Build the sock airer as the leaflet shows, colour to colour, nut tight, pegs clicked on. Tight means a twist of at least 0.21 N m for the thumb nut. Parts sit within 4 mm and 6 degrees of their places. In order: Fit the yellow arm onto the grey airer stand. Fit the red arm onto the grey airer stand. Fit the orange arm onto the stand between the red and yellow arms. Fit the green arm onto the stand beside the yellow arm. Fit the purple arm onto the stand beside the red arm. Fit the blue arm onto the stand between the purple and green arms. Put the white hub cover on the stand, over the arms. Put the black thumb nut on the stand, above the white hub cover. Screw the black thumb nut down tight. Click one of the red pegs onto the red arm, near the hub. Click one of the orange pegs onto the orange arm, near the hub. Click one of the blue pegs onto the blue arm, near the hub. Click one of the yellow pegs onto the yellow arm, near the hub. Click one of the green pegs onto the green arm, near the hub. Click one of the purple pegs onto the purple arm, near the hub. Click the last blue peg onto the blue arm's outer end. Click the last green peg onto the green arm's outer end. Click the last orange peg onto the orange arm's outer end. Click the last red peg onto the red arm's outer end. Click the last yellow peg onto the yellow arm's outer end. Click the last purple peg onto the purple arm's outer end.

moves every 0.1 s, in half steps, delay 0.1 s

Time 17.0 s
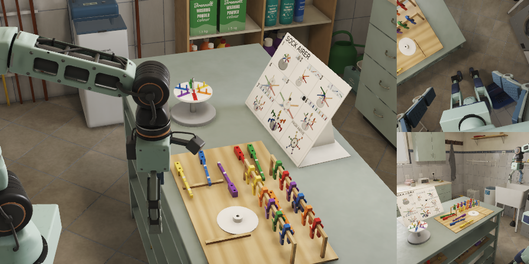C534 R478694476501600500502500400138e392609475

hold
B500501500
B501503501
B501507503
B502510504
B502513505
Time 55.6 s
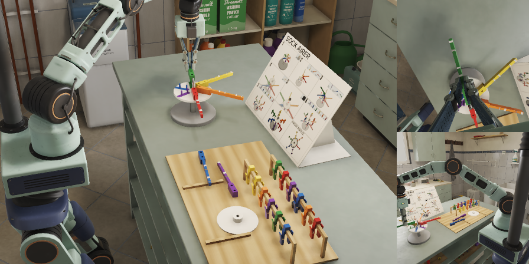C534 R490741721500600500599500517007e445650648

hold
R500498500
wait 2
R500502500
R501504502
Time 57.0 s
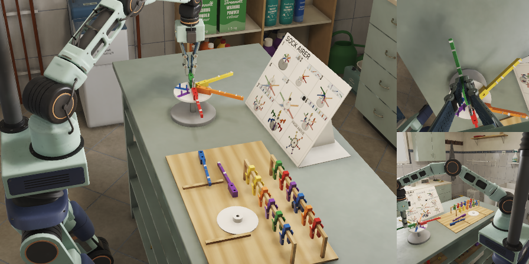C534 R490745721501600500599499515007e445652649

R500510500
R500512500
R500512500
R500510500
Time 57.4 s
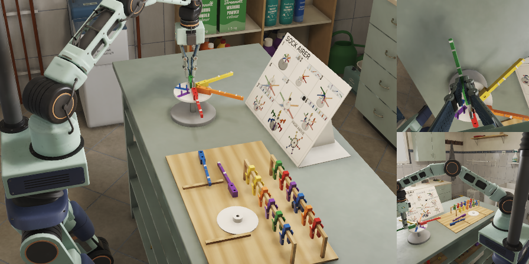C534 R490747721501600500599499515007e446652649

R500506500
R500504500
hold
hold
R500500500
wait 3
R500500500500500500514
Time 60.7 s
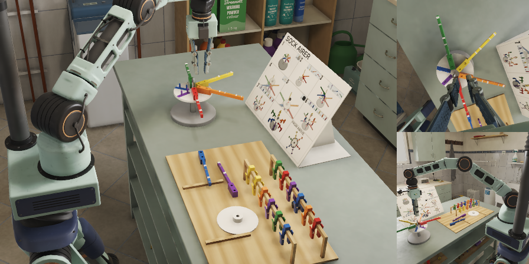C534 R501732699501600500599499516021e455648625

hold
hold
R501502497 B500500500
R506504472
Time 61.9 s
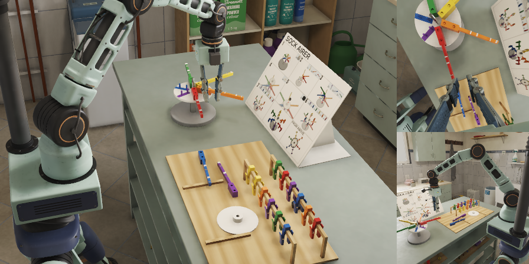C534 R509736658502600498598499520025e456630600

R524514379496496502500
R526518378496496500500
R526520378495496498500
R524528379496496500500
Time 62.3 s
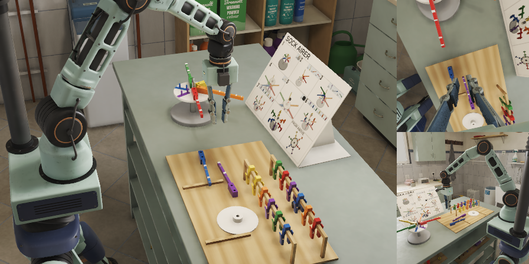C534 R515740631501600496597500524022e456624588

R520542385496496500500
R519562399
R515574422498498501504
R510568454
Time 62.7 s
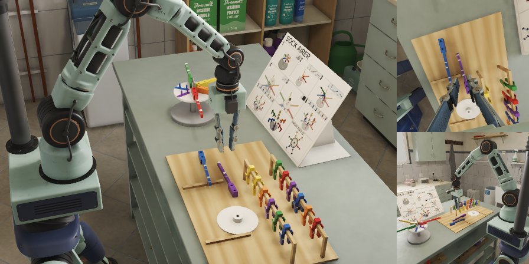C534 R520750606502600494596500527022e459624580

R505552479499500498500
R500528496499500498497
hold
R500500500
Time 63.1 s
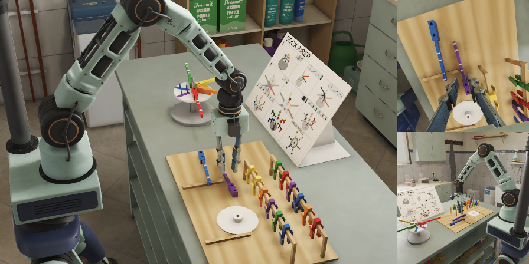C534 R521761600501600494596500528026e465628579

hold
hold
hold
R503526501
R506550499e526526515
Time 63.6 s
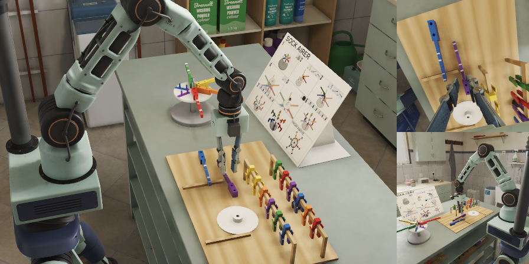C534 R521761600502600494596500528023e465628580

R505554497e527526517
R501544497
R499524498502502499500
R500508500
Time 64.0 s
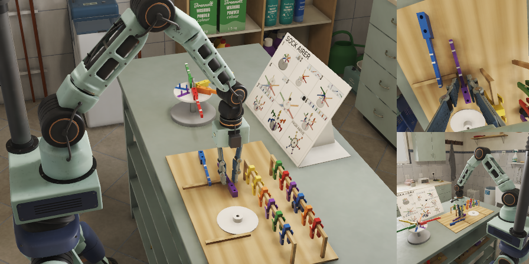C534 R522772599501600494596501528023e471633583

hold
R500500500500500500477
hold
hold
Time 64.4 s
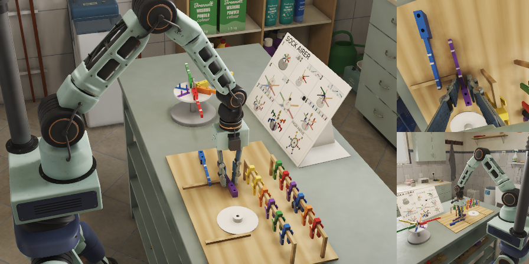C534 R522773599501600494596500527022e471634582

hold
hold
hold
hold
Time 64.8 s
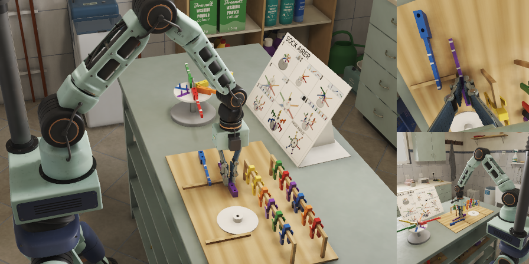C534 R522773599501600494596500527007e471634582

hold
R498472501
R497440504
R492410515
R486394530500498500500
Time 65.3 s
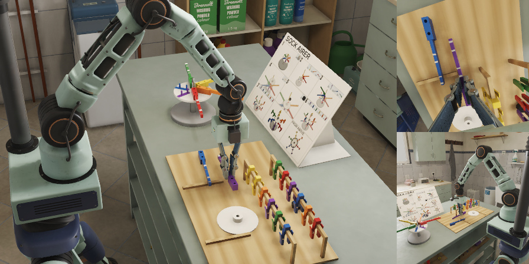C534 R522764600502600494596500527007e468630581

R475392552498490501500
R465408571499476503500
R459428590501448502500
R452448602501422502500
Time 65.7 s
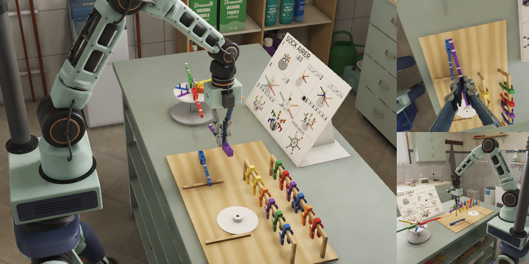C534 R515742613503600495592500540007e455621580

R447468610502412504500
R446482612504410503500
R443492614504410503500
R443498614504410503500
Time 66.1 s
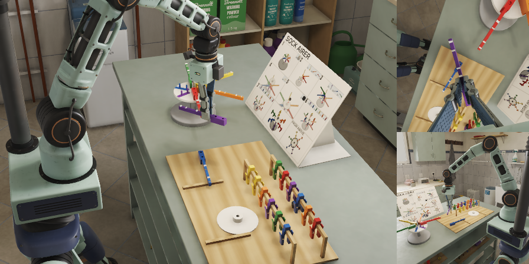C534 R504736637504600498547500588007e451620583

R443502614502410504500e515522542
R444502616502410504500
R442504617502410504500
R444506611502414504500
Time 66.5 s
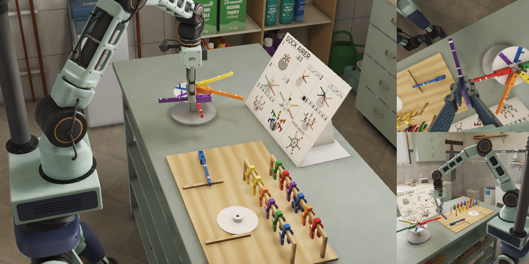C534 R491736662502600499480501598007e454624592

R445512611502430504500
R452518601503452501500
R463524576502474499500
R479526545502492499500
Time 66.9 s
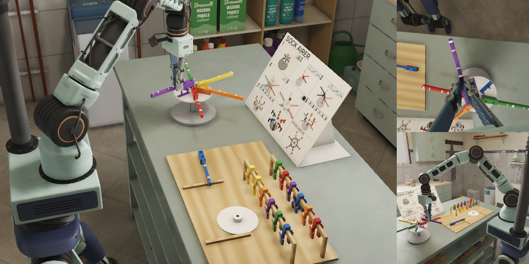C534 R481738683500600500440500580007e459635605

R490518519
hold
R500498500
hold
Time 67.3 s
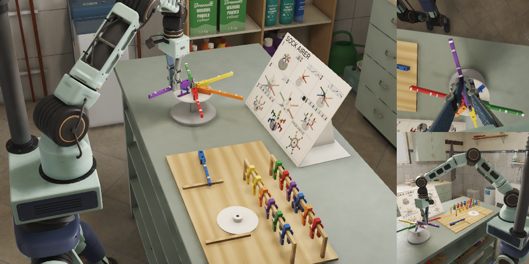C534 R478742689501600500437500577007e459638610

hold
hold
R500502500
R500506500
R500510500
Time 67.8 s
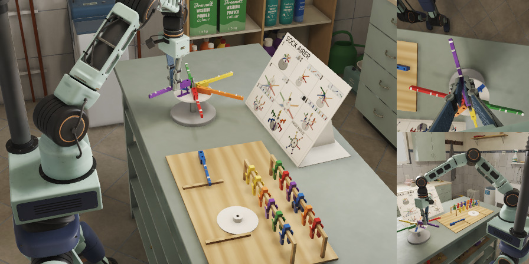C534 R478742689501600500437500578007e459638610

R502512499499500503500
R502510499
R500510500
R498510501
